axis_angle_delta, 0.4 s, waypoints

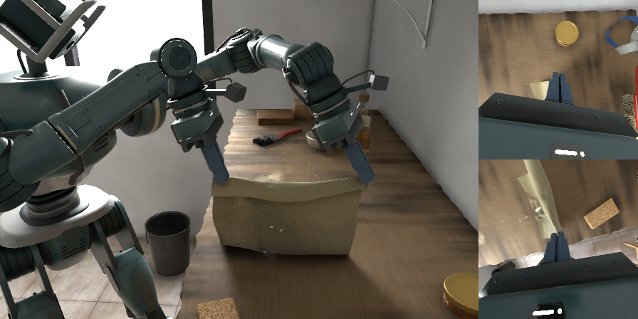R 477 118 1111, 26 20 -94, 60 -80 0, 2. L 657 292 1111, 47 20 -86, 39 -92 0, 2. Camera 960 -298 1417, -66 63 -40, 70 72 -2

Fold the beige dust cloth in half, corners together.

right position: 0.0 0.0 0.0; gripper: 0.0
left position: 0.0 0.0 0.0; gripper: 0.0
